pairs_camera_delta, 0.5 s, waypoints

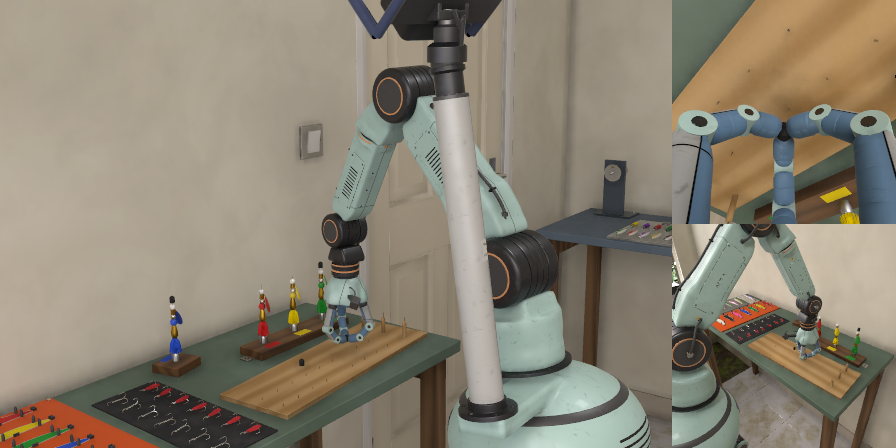R 23 255 1803, 2 98 21, -95 -4 31, 6, tips 0 -11 132, 10 6 131, -10 5 132. Base. Camera 679, -2 -98 -22

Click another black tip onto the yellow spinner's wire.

position x=-82 y=-128 z=+63 rotation rx=-0.1 ry=+0.0 rz=+0.0 grip=-6 thumb thumb_x=+0 thumb_y=+3 thumb_z=-2 index index_x=-5 index_y=-3 index_z=-3 middle middle_x=+5 middle_y=-3 middle_z=-3 | base forward=+0 left=+0 turn_left=+0.0
